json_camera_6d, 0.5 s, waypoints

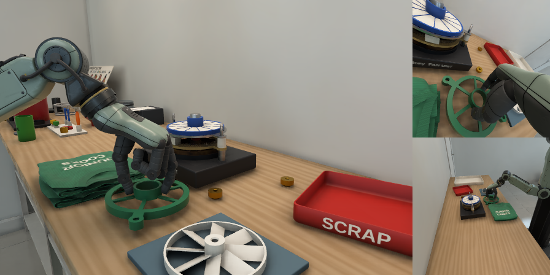R -112 92 568, 1 97 25, 100 -1 0, 31, tips 19 22 149, 19 89 150, 8 54 76, -13 51 67. Base. Camera 269, -2 -97 -24
{"arm": {"position": [-0.112, 0.092, 0.568], "rotation": [-0.001, -0.246, 0.969, 1.000, -0.009, -0.001], "gripper": 0.031, "thumb": [0.019, 0.022, 0.149], "index": [0.019, 0.089, 0.150], "middle": [0.008, 0.054, 0.076], "ring": [-0.013, 0.051, 0.067]}, "base": [0.000, 0.000, 0.000]}

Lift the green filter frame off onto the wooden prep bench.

{"arm": {"position": [-0.112, 0.106, 0.572], "rotation": [-0.002, -0.246, 0.969, 1.000, -0.013, -0.002], "gripper": 0.016, "thumb": [0.019, 0.028, 0.147], "index": [0.020, 0.083, 0.149], "middle": [0.008, 0.053, 0.077], "ring": [-0.013, 0.051, 0.067]}, "base": [0.000, 0.000, 0.000]}
